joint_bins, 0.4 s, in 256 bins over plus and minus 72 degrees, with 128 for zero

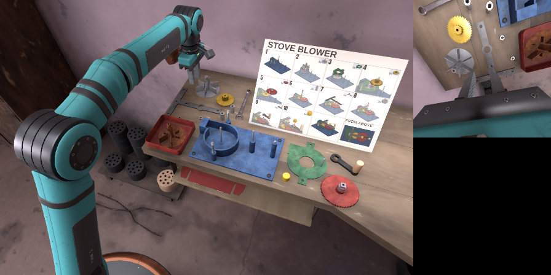R joints -15 19 79 0 82 -88, 819 208 927, -1 0 -100, -97 -22 1, 30. Camera 235 -382 1583, 45 44 -77, 63 -78 -7

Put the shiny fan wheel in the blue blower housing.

128 138 113 128 133 129 71
